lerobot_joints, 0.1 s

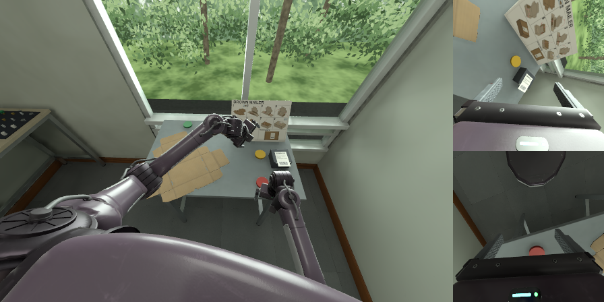R joints 0 0 -20 95 3 -95 17, 432 -98 167, 0 0 -100, 0 100 0, 110. L joints 39 22 -39 85 -45 -49 -36, 660 54 337, 62 -27 -73, 59 -46 67, 110. Torso joints 945. Base. Head 16 51. Camera 129 21 870, 60 17 -78, 27 -96 0
{"right_j1.pos": 0.0, "right_j2.pos": 0.4, "right_j3.pos": -20.4, "right_j4.pos": 95.1, "right_j5.pos": 3.2, "right_j6.pos": -95.0, "right_j7.pos": 17.2, "right_grip.pos": 100, "left_j1.pos": 39.4, "left_j2.pos": 22.0, "left_j3.pos": -39.1, "left_j4.pos": 85.1, "left_j5.pos": -44.9, "left_j6.pos": -48.9, "left_j7.pos": -35.7, "left_grip.pos": 100, "t1.pos": 944.8, "forward.pos": 0.0, "left.pos": 0.0, "turn_left.pos": 0.0, "pan.pos": 15.9, "tilt.pos": 51.1}

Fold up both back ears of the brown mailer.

{"right_j1.pos": 0.0, "right_j2.pos": 0.4, "right_j3.pos": -20.4, "right_j4.pos": 95.1, "right_j5.pos": 3.2, "right_j6.pos": -95.0, "right_j7.pos": 17.2, "right_grip.pos": 100, "left_j1.pos": 47.7, "left_j2.pos": 24.0, "left_j3.pos": -51.0, "left_j4.pos": 81.4, "left_j5.pos": -49.6, "left_j6.pos": -42.0, "left_j7.pos": -37.0, "left_grip.pos": 100, "t1.pos": 944.8, "forward.pos": 0.0, "left.pos": 0.0, "turn_left.pos": 0.0, "pan.pos": 15.9, "tilt.pos": 51.1}
